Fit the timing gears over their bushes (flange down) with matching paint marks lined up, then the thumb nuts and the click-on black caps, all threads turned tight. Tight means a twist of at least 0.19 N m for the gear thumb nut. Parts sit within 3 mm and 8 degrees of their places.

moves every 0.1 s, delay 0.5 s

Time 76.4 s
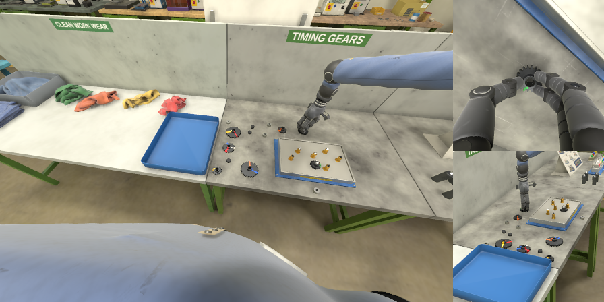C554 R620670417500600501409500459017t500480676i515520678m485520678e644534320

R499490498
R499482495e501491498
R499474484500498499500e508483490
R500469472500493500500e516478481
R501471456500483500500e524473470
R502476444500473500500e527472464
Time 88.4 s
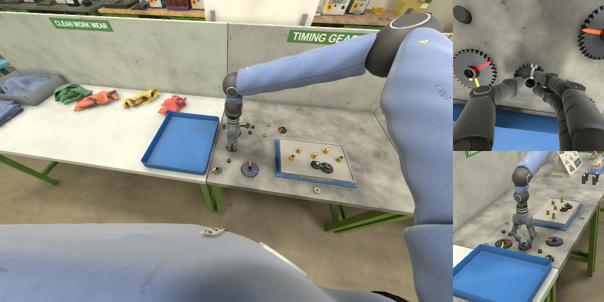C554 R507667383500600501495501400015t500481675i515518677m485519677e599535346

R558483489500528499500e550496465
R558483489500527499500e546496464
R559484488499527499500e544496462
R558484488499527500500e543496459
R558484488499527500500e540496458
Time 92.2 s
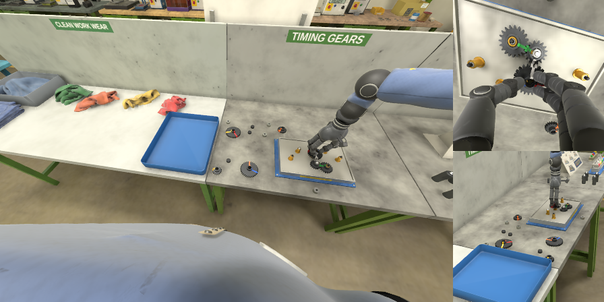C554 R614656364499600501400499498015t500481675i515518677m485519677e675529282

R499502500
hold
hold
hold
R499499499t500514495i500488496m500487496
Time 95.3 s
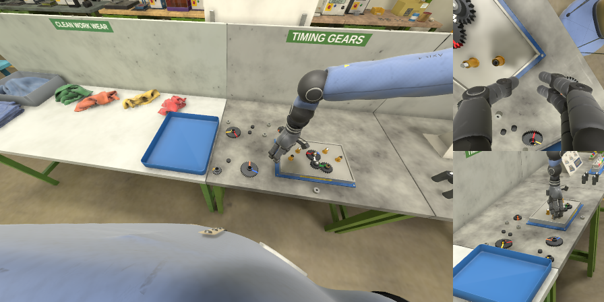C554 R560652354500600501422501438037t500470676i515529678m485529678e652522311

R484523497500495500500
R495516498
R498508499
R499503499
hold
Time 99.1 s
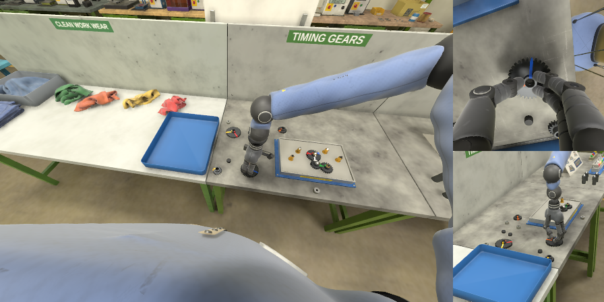C554 R528670348499600501452501412015t500481676i515518677m485519677e624536335

R538467507500524500500
R548479510500531500500e541490467
R551489511500535500500e540498467
R551494510500536500500e539502466
R551494511500537500500e536503466
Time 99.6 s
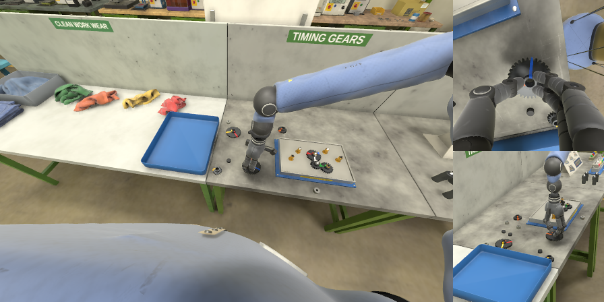C554 R530659348499600501449501414015t500481676i515518677m485519678e627527332

R551494510500537499500e532505468
R551494510500536499500e530505468
R551494510500536500500e530505466
R551493510500536500500e526505468
R552493510500536499500e523505470
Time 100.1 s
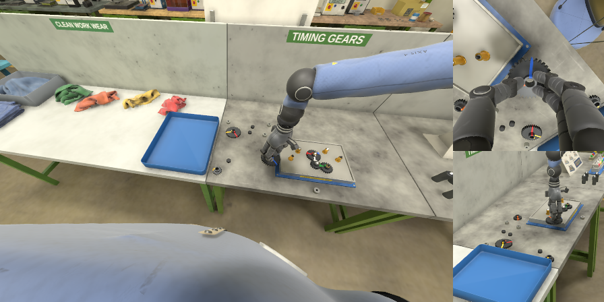C554 R556650354499600501410500456015t500481676i515518677m485519678e648522314

R551494510500536499500e518496473
R551493511501536499500e513488476
R551492511501536499500e513492476
R551493510500535500500e514503477
R551495509500532500500e513508480
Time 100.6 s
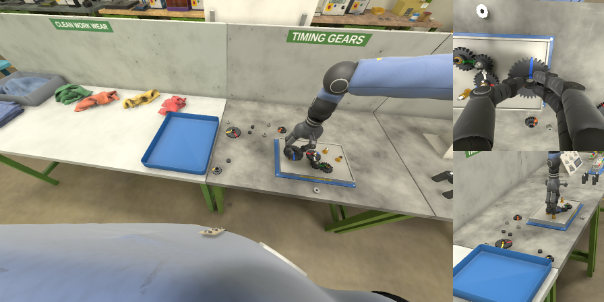C554 R585648360499600501403499525015t500481676i515518677m485519678e665525296

R547498509500523499500e510507485
R537501507500512499500e507508490
R523504505501505499500e503507496
R511506503e502505498
R503504501
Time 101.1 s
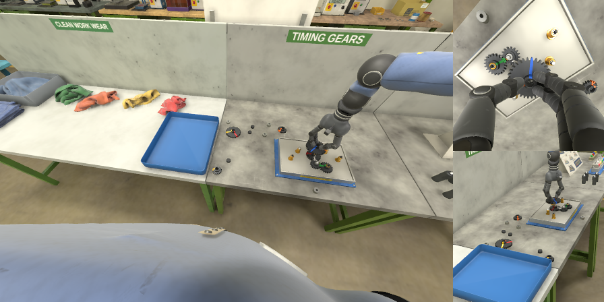C554 R614646366499600501442499581015t500481676i515518677m485519678e673522282

R499501499
hold
hold
R499497500500500500500
hold
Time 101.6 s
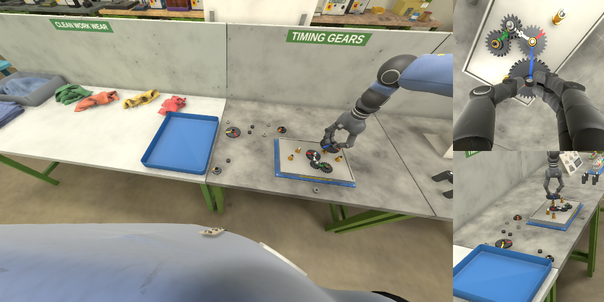C554 R632648370500600501463499593015t500481676i515518677m485519678e676525277

hold
R498496499
hold
hold
hold
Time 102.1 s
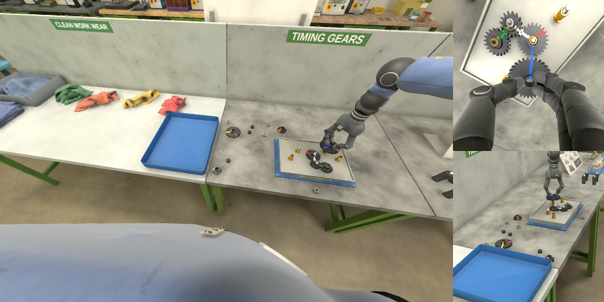C554 R633650370500600501463499593015t500481676i515518677m485519678e677526277

R498496500
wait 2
R499496499
hold
R498498499
R498502499501499499500
R498505499
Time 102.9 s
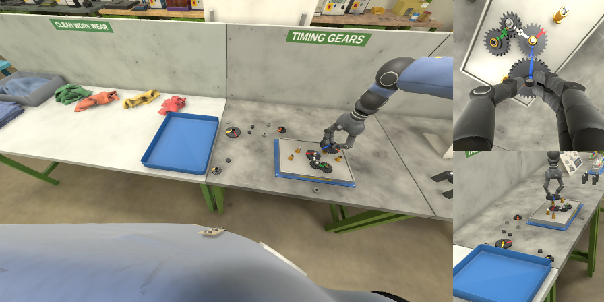C554 R633649370500600501463499593015t500481676i515518677m485519678e677526277

R498506499501499499500
R498506499
R499505499
R499504499
R499504500
R499504500
R498503499
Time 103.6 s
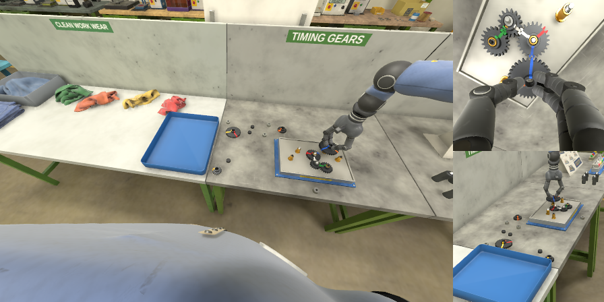C554 R632653370501600502462499592015t500481676i515518677m485519678e677528278

R498502499
R499503499
R499503499e498503504
R499502499e499501502
hold
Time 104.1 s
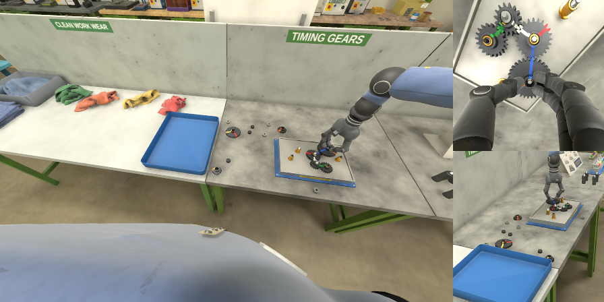C554 R632657370501600502461498592015t500481676i515518677m485519678e677530278

R499498499
hold
hold
hold
hold
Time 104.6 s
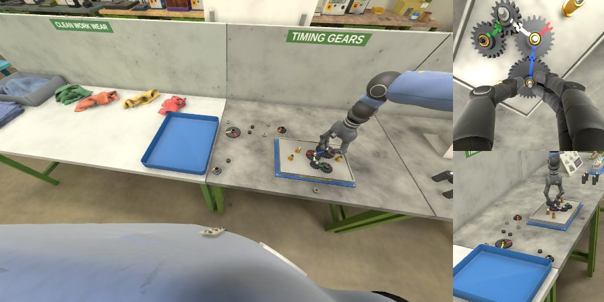C554 R632660370501600502461499592015t500481676i515518677m485519678e676531279

hold
R499498499t500515494i500488495m500487495
Rt500500499i500499500m500499500
Rt500499500i500501500m500501500
Rt500498500i500503500m500502500
Rt500497500i500503500m500503500
Rt500493500i500508500m500508500
Rt500493500i500509500m500509499
Ri500506500m500506500
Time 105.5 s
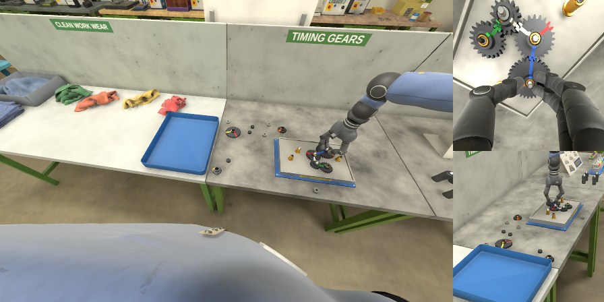C554 R632660370501600502461498592018t500479676i515519678m485520678e677531279

Rm500502500
R498498500
R498493500m500499500
R497484501
R491477507500495500500
R482476517500486500500
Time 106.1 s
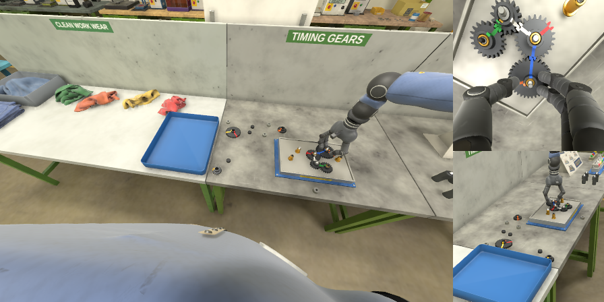C554 R633660370501600502461498592036t500471676i515528678m485529678e677531279

R479481522500476500500e485486522
R480490521500468500500e484488523
R482497518500464499500e486492520
R483500516501463500500e487497519
R483500516501463500500e487496518
